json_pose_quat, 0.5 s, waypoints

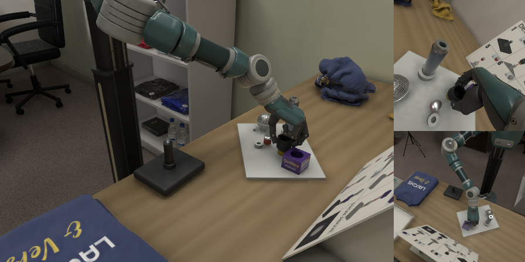R 630 -18 55, 0 0 -100, 91 42 0, 34, tips 15 20 124, 24 70 126, 7 69 125, -10 40 63, -21 39 57. Camera 884 -742 519, -53 68 -51, 80 60 -1
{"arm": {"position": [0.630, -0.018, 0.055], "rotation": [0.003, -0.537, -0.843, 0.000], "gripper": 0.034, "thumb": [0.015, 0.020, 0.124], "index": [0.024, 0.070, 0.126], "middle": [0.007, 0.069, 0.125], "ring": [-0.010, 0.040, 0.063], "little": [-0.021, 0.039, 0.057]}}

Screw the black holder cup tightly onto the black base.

{"arm": {"position": [0.627, -0.022, 0.077], "gripper": 0.019, "thumb": [0.016, 0.035, 0.122], "index": [0.023, 0.061, 0.123], "middle": [0.006, 0.061, 0.123], "ring": [-0.009, 0.040, 0.058], "little": [-0.020, 0.039, 0.053]}}
